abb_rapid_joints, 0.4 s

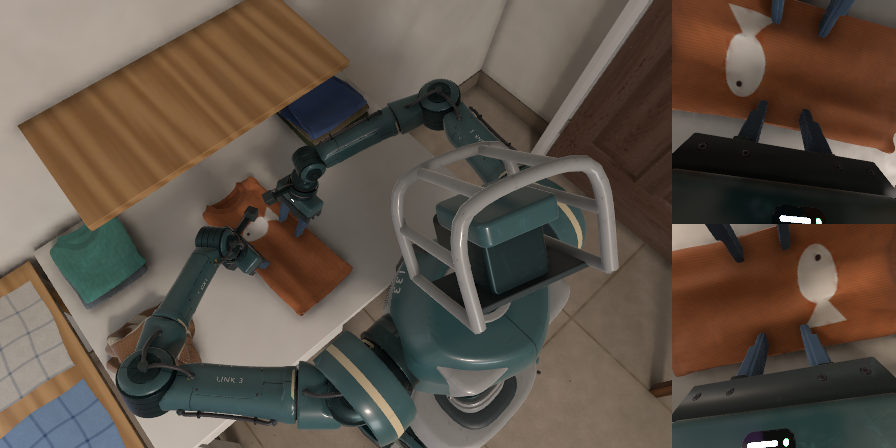R joints 86 17 -103 88 95 -58 -25, 459 39 807, -1 33 -94, 100 6 1, 46. L joints 94 48 -112 104 -80 54 -37, 448 155 806, 1 -34 -94, -100 -6 1, 46. Torso joints 323. Base. Camera 3 312 1891, 32 -29 -90, -67 -74 1
T_ROB_R: MoveAbsJ [86.4,17.0,-102.5,88.2,94.7,-58.1,-24.7], vmax, fine, tool0;
T_ROB_R: g_MoveTo 45.7;
T_ROB_L: MoveAbsJ [93.6,48.2,-112.4,104.0,-79.5,54.0,-36.9], vmax, fine, tool0;
T_ROB_L: g_MoveTo 45.7;
Set_torso [323.0];
Set_base [0.0,0.0,0.0];

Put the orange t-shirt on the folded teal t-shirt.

T_ROB_R: MoveAbsJ [86.1,16.8,-102.7,87.7,94.4,-58.0,-24.7], vmax, fine, tool0;
T_ROB_L: MoveAbsJ [93.3,48.0,-112.5,103.8,-79.8,53.7,-36.8], vmax, fine, tool0;
